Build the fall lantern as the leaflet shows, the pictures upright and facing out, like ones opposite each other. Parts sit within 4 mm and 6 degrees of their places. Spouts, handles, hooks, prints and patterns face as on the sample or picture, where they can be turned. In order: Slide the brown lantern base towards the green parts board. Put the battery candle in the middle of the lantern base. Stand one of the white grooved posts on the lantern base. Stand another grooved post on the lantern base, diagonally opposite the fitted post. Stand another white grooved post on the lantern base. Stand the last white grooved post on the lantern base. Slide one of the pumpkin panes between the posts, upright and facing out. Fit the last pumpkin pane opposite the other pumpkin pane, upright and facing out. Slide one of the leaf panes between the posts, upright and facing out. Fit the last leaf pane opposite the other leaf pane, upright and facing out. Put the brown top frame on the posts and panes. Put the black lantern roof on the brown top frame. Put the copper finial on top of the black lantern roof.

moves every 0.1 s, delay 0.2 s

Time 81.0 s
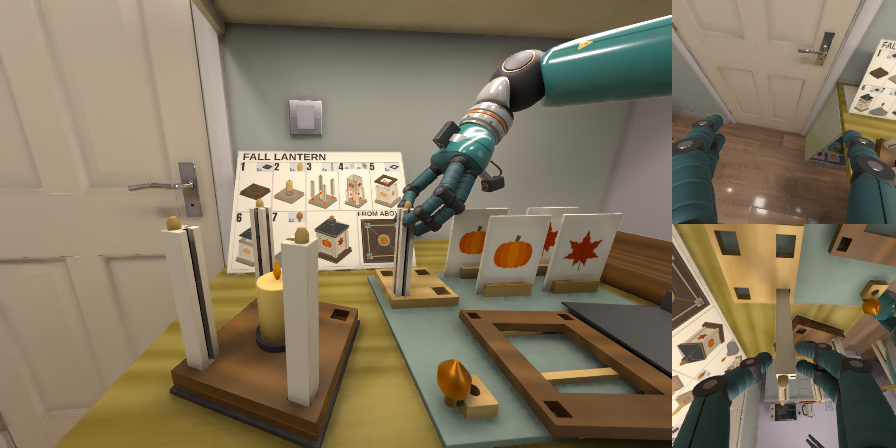C514 R528519331439579491515500401024t500479646i512520647m488520647e607474276 L383474283486564576598499518126t500575645i512426647m488426647e359493201 E500514

Rt500501500i500498500m500495500
R500500500t500504499i500497499m500498499
Rt500509496i500494497m500495497
Rt500514494i500490496m500492496
Rt500514494m500491496
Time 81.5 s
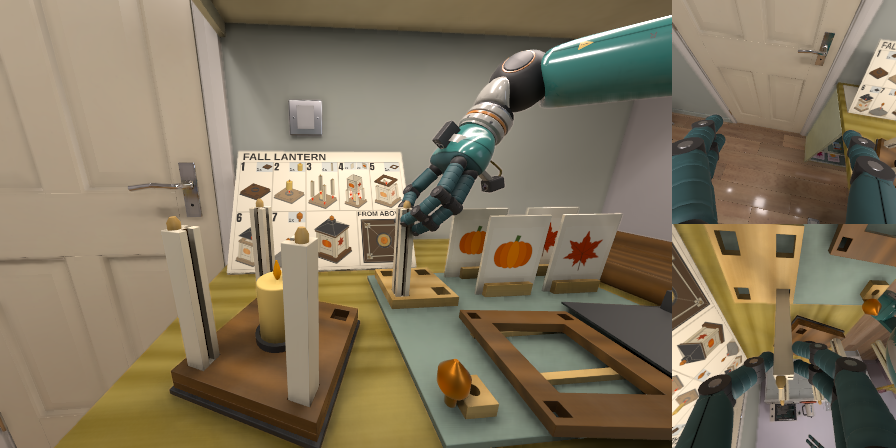C514 R528519331439579491515500401018t500482646i512517647m488516647e607474276 L383474283486564576598499518126t500575645i512426647m488426647e359493201 E500514

Ri500490497m500490497
R500498500
R500493500
R500488500
R500483499
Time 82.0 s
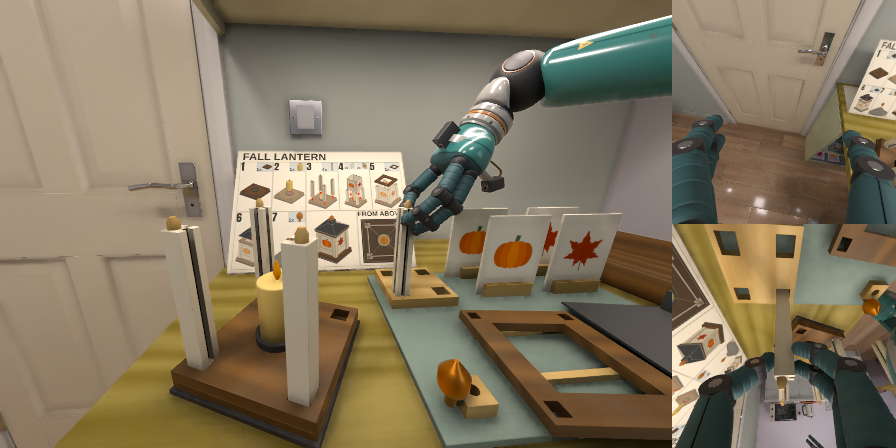C514 R528519330439579491515500401015t500484645i512516647m488516646e607474276 L383474283486564576598499518126t500575645i512426647m488426647e359493201 E500514

R499478499
R493474496500503500500
R486473490500507500500
R475477483500512500500
R466484478500516500500
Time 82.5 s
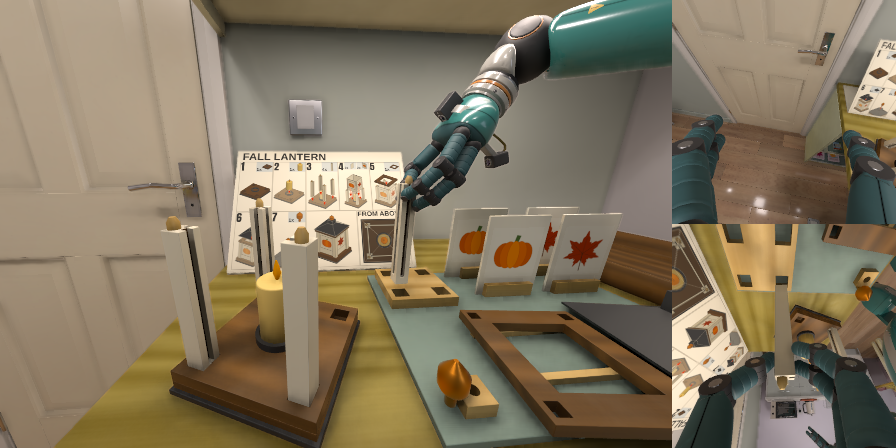C514 R527509330439579492513500401015t500484645i512516647m488516646e607470275 L383474283486564576598499518126t500575645i512426647m488426647e359493201 E500514

R461495475500518501500
R461506475500518501500
R469516480499516501500
R478520486499512501500
R489519493500507500500
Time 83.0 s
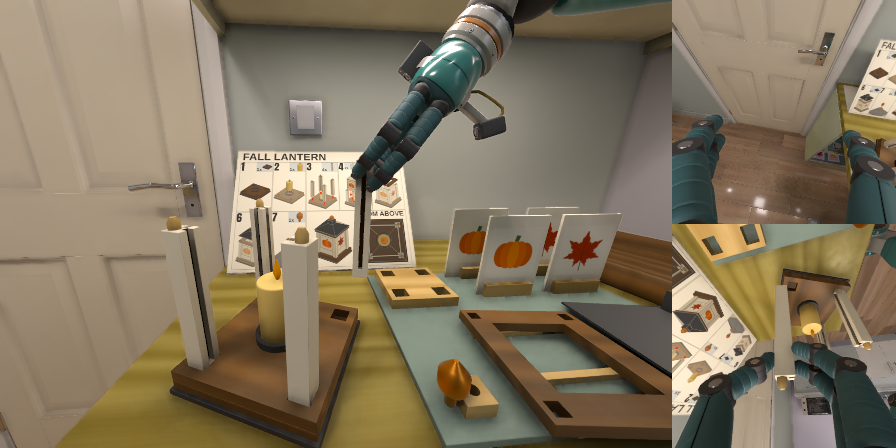C514 R509503319439578510485500401015t500484645i512516647m488516646e608463274 L383474283486564576598499518126t500575645i512426647m488426647e359493201 E500514

R497513498
R500508500
R500504500
hold
hold
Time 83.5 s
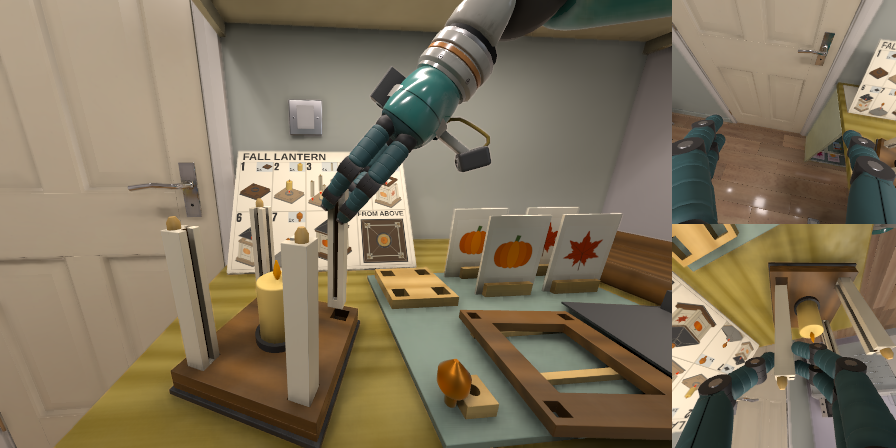C514 R503511315440578517474500404015t500484645i512516647m488516646e606464276 L383474283486564576598499518126t500575645i512426647m488426647e359493201 E500514

hold
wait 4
R501503500499502499500
R502506500498503499500
R502507500
R501507500499501500500i500489496
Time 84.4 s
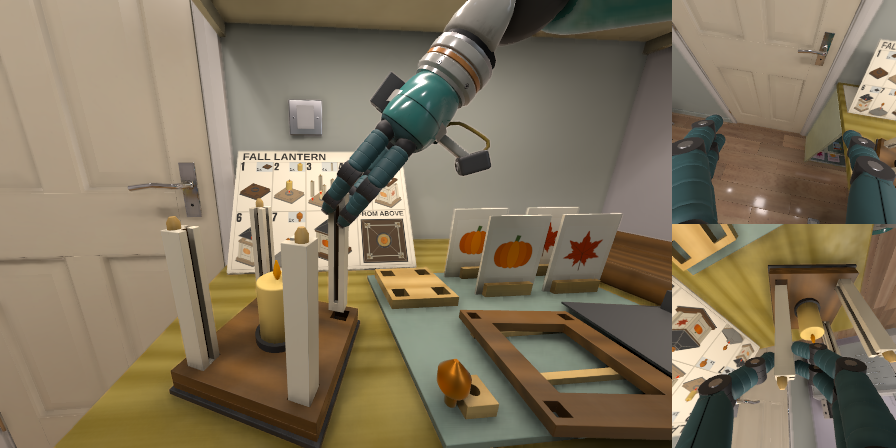C514 R503512315441579517472499404015t500484645i512516647m488516646e606464276 L383474283486564576598499518126t500575645i512426647m488426647e359493201 E500514

R500506500
R500505500
R500504500
R500504500
R500504500500500499500
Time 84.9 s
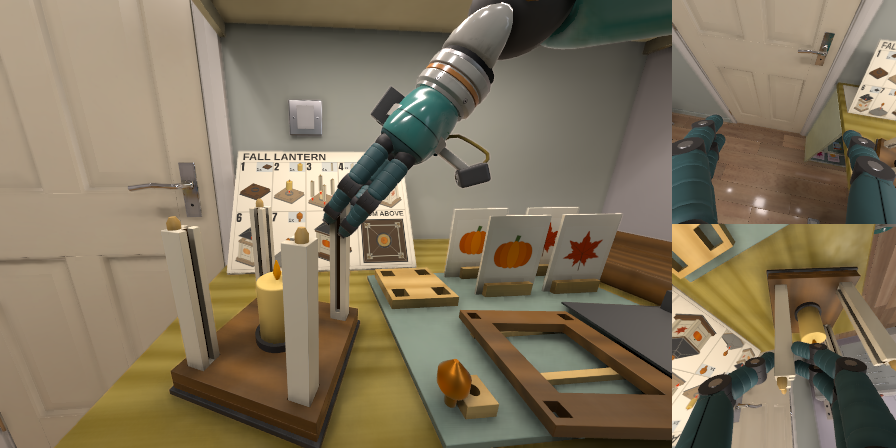C514 R504515315441579517471498404015t500484645i512516647m488516646e606465276 L383474283486564576598499518126t500575645i512426647m488426647e359493201 E500514

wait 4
R501502500t500506498i500494498m500495498
Rt500499500i500499500m500499500
R501501500t500498500i500502500m500502500
R500500500t500498500i500503500m500503500
R500494500t500497500i500504500m500504500
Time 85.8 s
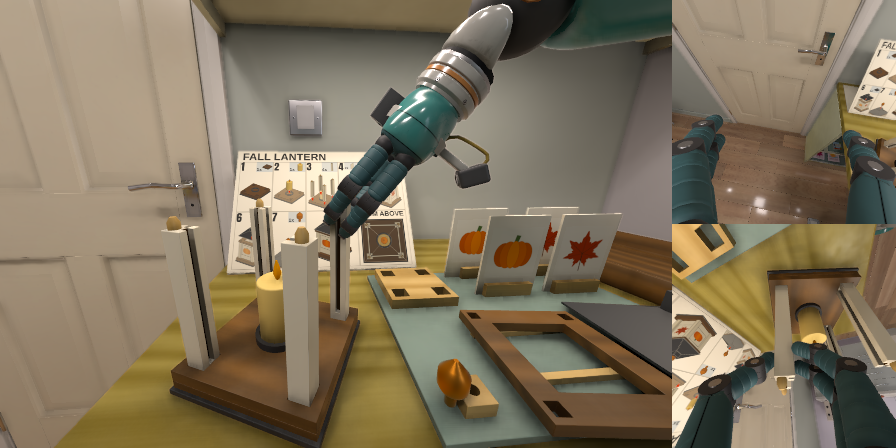C514 R504515315441579517471499404016t500483645i512516647m488516646e606465276 L383474283486564576598499518126t500575645i512426647m488426647e359493201 E500514

R500487499t500493500i500507500m500507500
R500479499
R499475501m500505500
R497481506
R494491511t500499500
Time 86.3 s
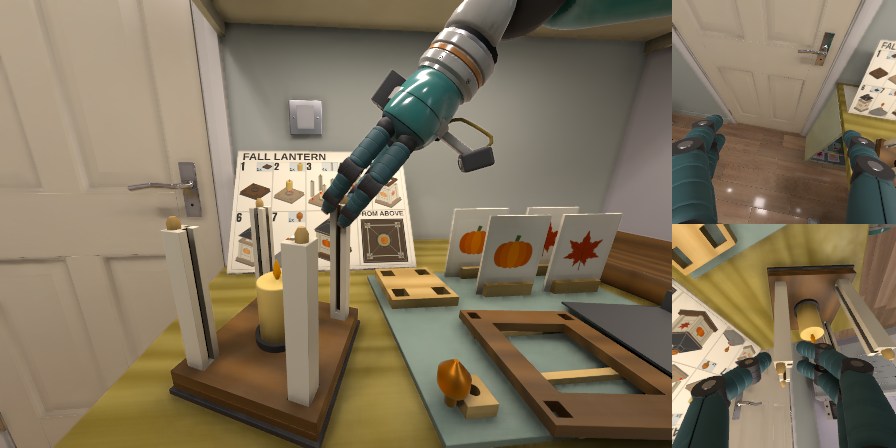C514 R504511315441579517471498404027t500477645i512522647m488521647e606463276 L383474283486564576598499518126t500575645i512426647m488426647e359493201 E500514

R494497512
R495500510
R497501507
R498501503
R499500501
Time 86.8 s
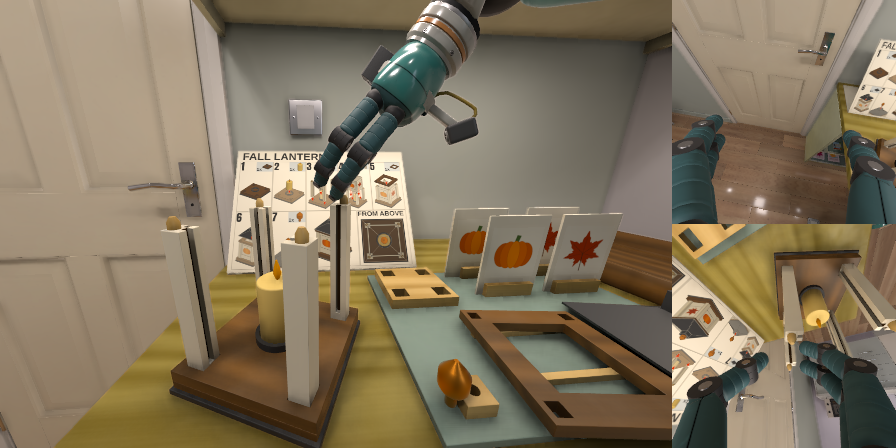C514 R501504320442579517471499404034t500474645i512525647m488525647e602461278 L383474283486564576598499518126t500575645i512426647m488426647e359493201 E500514

hold
hold
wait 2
R501503501
R502506502
R502508502
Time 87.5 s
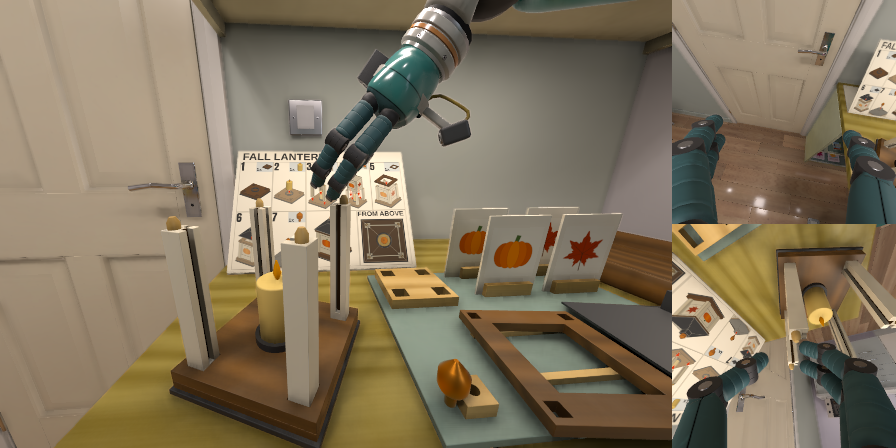C514 R501505321442579517471499404034t500474645i512525647m488525647e602461279 L383474283486564576598499518126t500575645i512426647m488426647e359493201 E500514

R501510502i500501500
R501513502
R501516501
R502518501i500505503e501504501
R502520502i500508504
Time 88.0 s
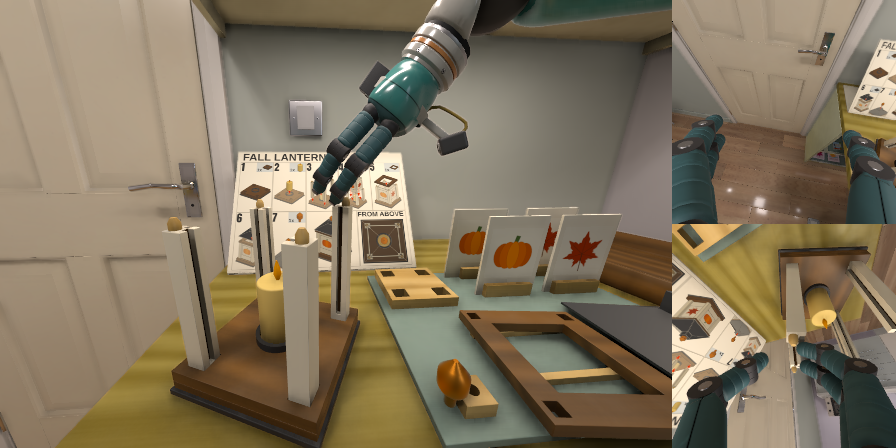C514 R501507322441579517470499405032t500474645i512521645m488525647e602463279 L383474283486564576598499518126t500575645i512426647m488426647e359493201 E500514

R502519501i500510505
R502519501i500512506
R502520501i500514506
R502519500i500515507
R502515500i500517507
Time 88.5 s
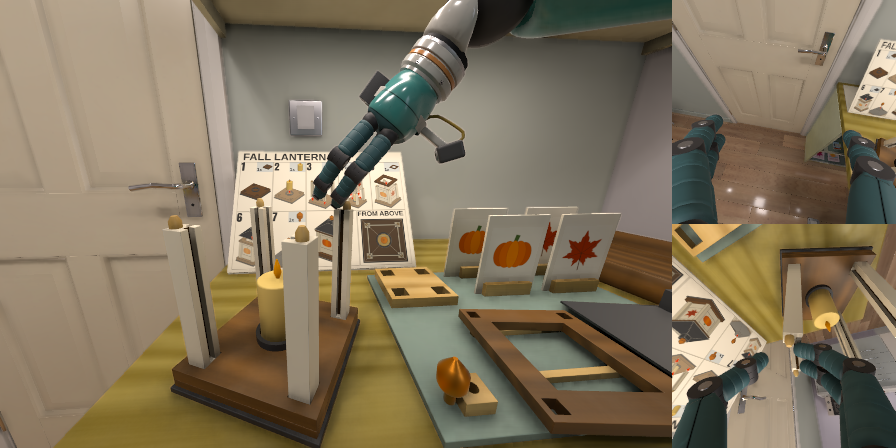C514 R501508323440578517470498404030t500474645i512518643m488525647e602463279 L383473283486564576598499518126t500575645i512426647m488426647e359493201 E500514

R502510500i500519507
R502504499i500520507
R501499499i500519506
R500494499
R499490499i500505501
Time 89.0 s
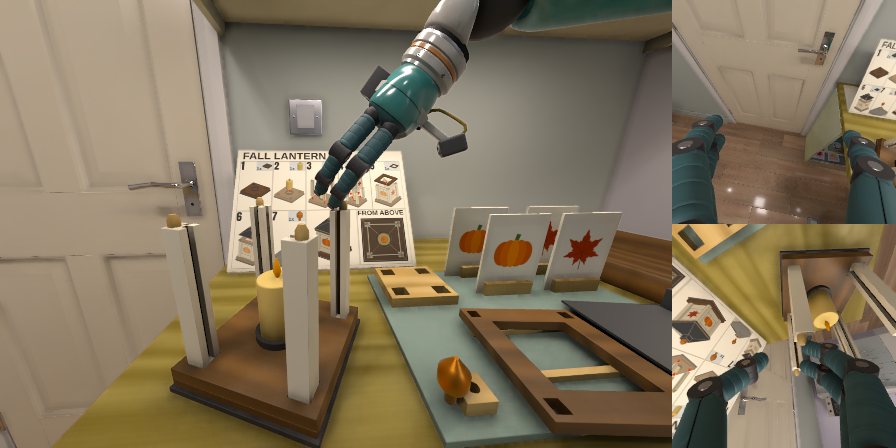C514 R502507323441579516470498405035t500474645i512528647m488525647e602463279 L383473283486564576598499518126t500575645i512426647m488426647e359493201 E500514

R500490500i500493498
Ri500488497
R500500500i500488497
hold
hold
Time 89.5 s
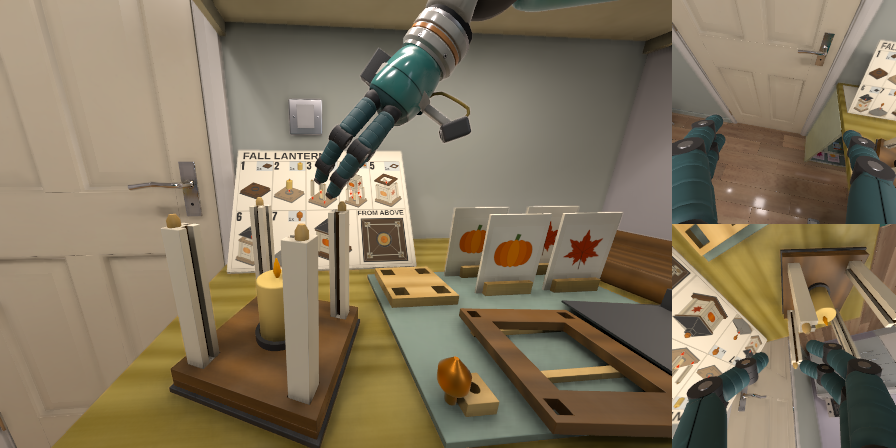C514 R502504323442579517470499404037t500474645i512531648m488525647e602461279 L383473283486563576598499518126t500575645i512426647m488426647e359493201 E500514

Ri500498499
hold
hold
R500502500
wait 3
R501501494
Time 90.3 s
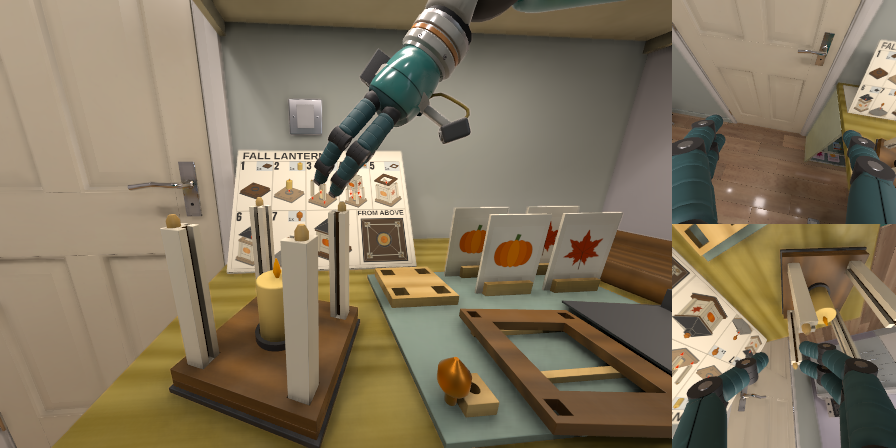C514 R502504323442579517470499404034t500474645i512525647m488525647e602461279 L383473283486564576598499518126t500575645i512426647m488426647e359493201 E500514

R503502487501501500500
R504503483
R503506482501501500500
R502514488
R501520495
